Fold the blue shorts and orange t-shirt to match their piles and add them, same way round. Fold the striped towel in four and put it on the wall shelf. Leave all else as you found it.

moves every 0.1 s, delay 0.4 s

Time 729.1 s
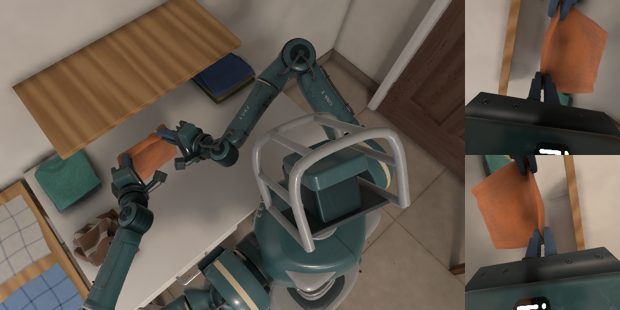C564 R450710364417536543475407528008e541666395 L428708346469536588525592471007e428691225

B500538500
B500537499
B500537499
B500536499
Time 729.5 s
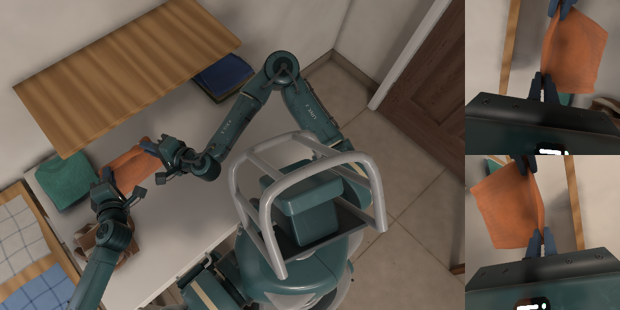C564 R438710354417536543475407528008e529666384 L417708336469536588525592471007e417691214

B500534500
B500532500
B500529500
B500526499
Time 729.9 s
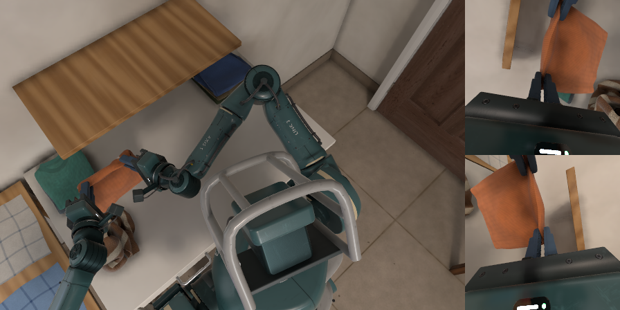C564 R426710343417536544475407528008e517666373 L405708326469536588525592471007e404691204

B500522499
B500519500
B500515500
B500510500
